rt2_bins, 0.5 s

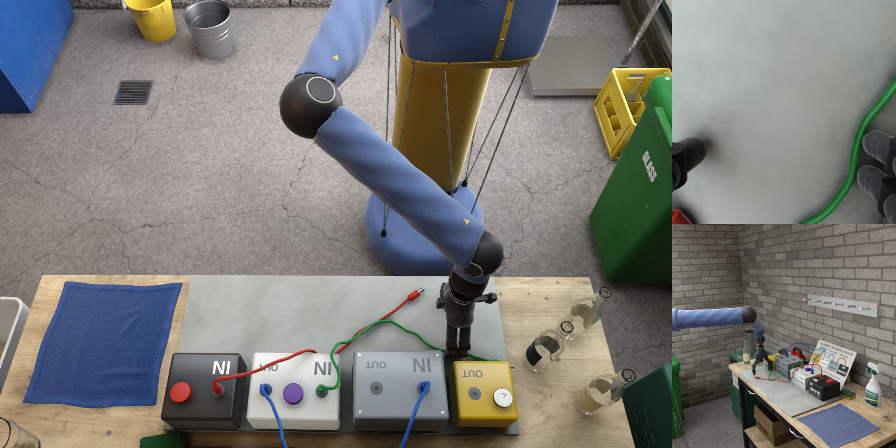R 840 -120 39, 0 1 -100, 100 3 0, 123, tips 0 -73 177, 15 72 178, -15 72 179. Base. Camera 1317 -384 1283, -53 -1 -85, 2 100 -2

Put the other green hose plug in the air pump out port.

0 113 121 128 128 128 128 99 128 135 128 128 114 128 128 115 128 128 128 128
